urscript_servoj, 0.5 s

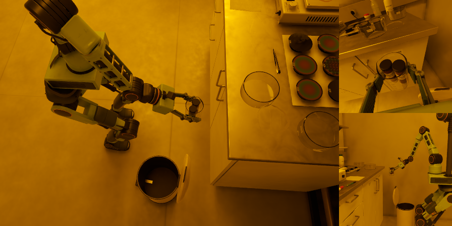R joints 59 29 24 135 137 35 4, 528 -202 865, 83 1 -56, 1 -100 0, 68. Torso joints 266. Camera 473 -618 1772, -5 40 -91, 100 7 -3
servoj([1.0256, 0.5116, 0.4108, 2.3557, 2.3880, 0.6145, 0.0715])
rq_move(130)
set_torso([0.266])

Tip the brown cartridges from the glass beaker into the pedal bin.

servoj([1.0318, 0.4945, 0.4194, 2.3570, 2.3768, 0.6042, 0.0910])
rq_move(165)
set_torso([0.212])
